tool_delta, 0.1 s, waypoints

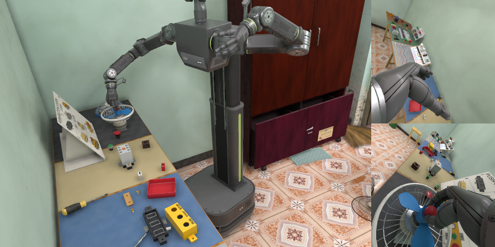R -487 756 1593, 0 100 0, 10 0 -100, 19, tips 13 24 104, 21 55 105, 5 57 105, -8 34 48, -18 33 44. L 84 276 1038, -97 22 6, -2 -34 94, 81, tips 13 10 103, 18 -89 104, 3 -89 105, -11 -90 102, -24 -88 86. Base. Camera 891, -5 49 87, 100 9 0

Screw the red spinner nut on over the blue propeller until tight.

R500500500500500521485t503533484i497485494m499483493r500500500l500501499 L500500500 B500500500
